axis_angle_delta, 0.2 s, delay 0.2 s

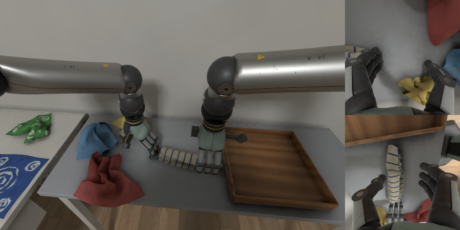R 475 -75 83, -1 -1 -100, -100 6 1, 75, tips 0 -47 145, 23 46 147, 0 45 147, -23 46 147. L 543 174 22, 1 3 -100, 20 98 3, 100, tips 0 60 145, 23 -58 147, 0 -57 147, -23 -58 146. Base. Camera 140 8 553, 75 7 -66, 9 -100 0

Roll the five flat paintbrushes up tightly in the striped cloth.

right position: -0.3 -0.9 -0.4; rotation: 0.02 0.97 0.24 4.4; gripper: 7.6; thumb: 0.0 -0.1 0.0; index: 0.0 0.0 0.0; middle: 0.0 0.0 0.0; ring: 0.0 0.1 0.0
left position: 0.0 0.0 0.0; gripper: 10.0; thumb: 0.0 0.0 0.0; index: 0.0 0.0 0.0; middle: 0.0 0.0 0.0; ring: 0.0 -0.1 0.0
base: 0.0 0.0 0.0
